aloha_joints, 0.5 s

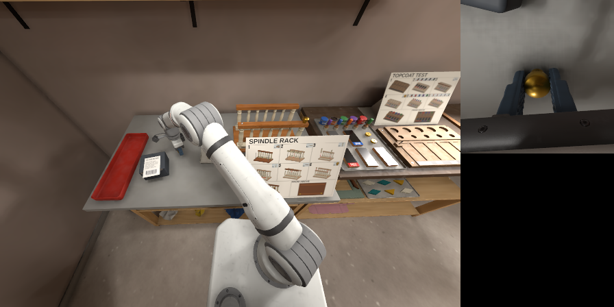R joints -46 59 68 0 54 -81, 534 488 15, 0 0 -100, 80 59 0, 26. Torso joints 482. Base. Camera -1 156 706, 62 5 -79, 8 -100 0
[-0.799, 1.024, 1.183, 0.003, 0.938, -1.409, 0.24, 0.482, 0.000, 0.000, 0.000]

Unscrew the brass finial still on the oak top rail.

[-0.799, 1.023, 1.185, 0.003, 0.937, -1.410, 0.39, 0.482, 0.000, 0.000, 0.000]
